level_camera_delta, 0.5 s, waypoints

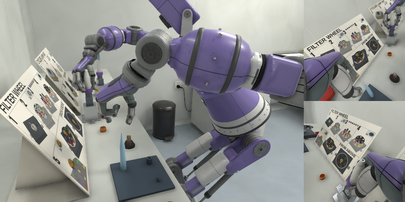R -272 280 891, 24 95 -22, -68 0 -73, 32, tips 15 23 125, 23 70 125, 6 70 126, -10 40 66. L -86 245 511, 3 98 19, 99 0 -17, 23, tips 15 -21 124, 15 -73 125, 6 -43 74, -10 -40 66. Base. Camera 423, 0 36 93, 100 0 0

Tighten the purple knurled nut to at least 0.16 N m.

R500500500500500500482t502518495i499492498m500491497r500500497 L500500500t500500500i500501500m500499500r500500500 B500500500
